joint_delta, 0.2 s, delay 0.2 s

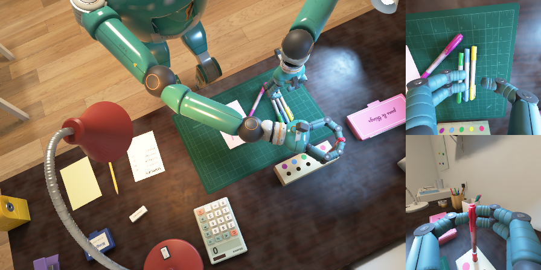R joints 110 10 -45 30 141 -16 4, 790 217 907, 58 81 -1, 81 -58 0, 7, tips 0 -13 129, 12 11 131, -12 11 131. L joints 121 71 -81 99 99 -86 -42, 549 203 798, 0 0 -100, 13 99 0, 22, tips 0 20 129, 12 -19 131, -12 -19 131. Torso joints 294. Base. Camera 889 -132 1619, -37 5 -93, 41 90 -11

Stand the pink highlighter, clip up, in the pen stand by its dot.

R492488525482500489469493t500508496i500494497m500493497 L500500500500500500500499t500500500i500501500m500500500 B500500500
